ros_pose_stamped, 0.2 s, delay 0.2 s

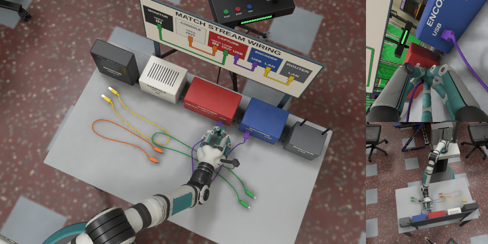R 802 -307 49, 97 5 -22, -22 43 -87, 5, tips 0 -11 143, 9 -2 142, -3 3 140, -10 14 144, -11 -7 144. Base. Camera 394 -352 1403, 27 13 -95, 43 -90 0
pose: {position: {x: 0.8019, y: -0.3072, z: 0.0486}, orientation: {x: -0.429, y: 0.653, z: -0.316, w: 0.538}}
gripper: {position: 0.0051}
thumb: {thumb_x: 0.0000, thumb_y: -0.0108, thumb_z: 0.1428}
index: {index_x: 0.0085, index_y: -0.0016, index_z: 0.1418}
middle: {middle_x: -0.0029, middle_y: 0.0028, middle_z: 0.1400}
ring: {ring_x: -0.0099, ring_y: 0.0136, ring_z: 0.1436}
little: {little_x: -0.0114, little_y: -0.0071, little_z: 0.1440}
base: {forward: 0.0000, left: 0.0000, turn_left: 0.000}

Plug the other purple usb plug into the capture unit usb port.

pose: {position: {x: 0.8045, y: -0.3066, z: 0.0493}, orientation: {x: -0.428, y: 0.652, z: -0.317, w: 0.539}}
gripper: {position: 0.0102}
thumb: {thumb_x: 0.0000, thumb_y: -0.0129, thumb_z: 0.1440}
index: {index_x: 0.0096, index_y: -0.0033, index_z: 0.1427}
middle: {middle_x: -0.0021, middle_y: 0.0086, middle_z: 0.1433}
ring: {ring_x: -0.0127, ring_y: 0.0085, ring_z: 0.1425}
little: {little_x: -0.0109, little_y: -0.0026, little_z: 0.1430}
base: {forward: 0.0000, left: 0.0001, turn_left: 0.000}
